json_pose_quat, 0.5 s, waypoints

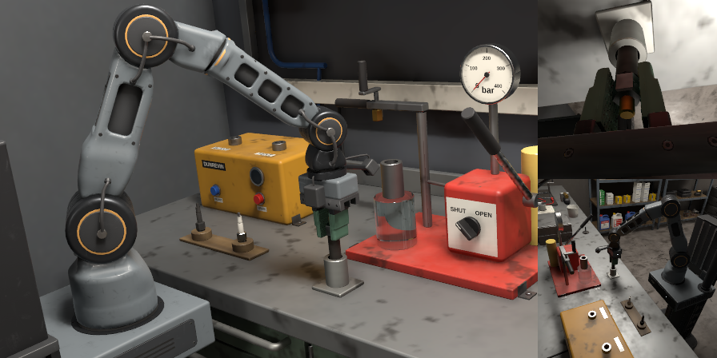R 400 -203 113, 0 0 -100, 0 -100 0, 22. Camera -505 -1030 561, 65 71 -27, 71 -70 -11
{"arm": {"position": [0.400, -0.203, 0.113], "rotation": [0.000, 1.000, 0.000, -0.001], "gripper": 0.022}}

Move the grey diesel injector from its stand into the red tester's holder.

{"arm": {"position": [0.424, -0.203, 0.251], "rotation": [0.001, 0.996, -0.086, -0.002], "gripper": 0.000}}
